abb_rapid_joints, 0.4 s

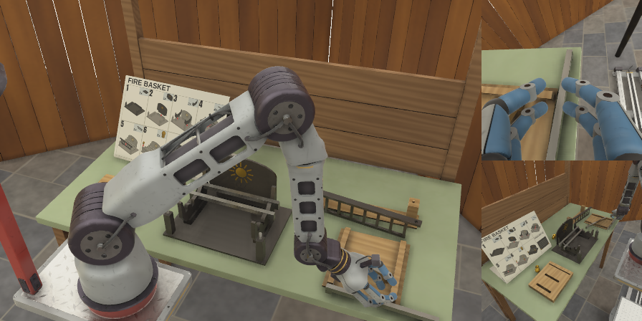R joints 59 52 123 15 -44 100, 500 -551 72, 22 -72 -66, -97 -15 -16, 20, tips 19 -28 146, 18 8 147, -18 8 146, -18 -28 147. Torso joints 519. Base. Camera -338 -549 1057, 74 32 -59, 38 -93 -4
MoveAbsJ [58.8,52.0,122.6,15.4,-43.5,100.4], vmax, fine, tool0;
g_MoveTo 19.6;
Set_thumb [18.6,-27.7,146.5];
Set_index [18.4,7.9,146.7];
Set_middle [-18.4,8.4,146.3];
Set_ring [-18.4,-28.0,146.8];
Set_torso [518.7];
Set_base [0.0,0.0,0.0];

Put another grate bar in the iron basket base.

MoveAbsJ [58.9,56.8,119.7,14.9,-44.9,101.0], vmax, fine, tool0;
Set_thumb [18.6,-27.3,146.5];
Set_index [18.4,8.0,146.1];
Set_middle [-18.4,8.1,146.1];
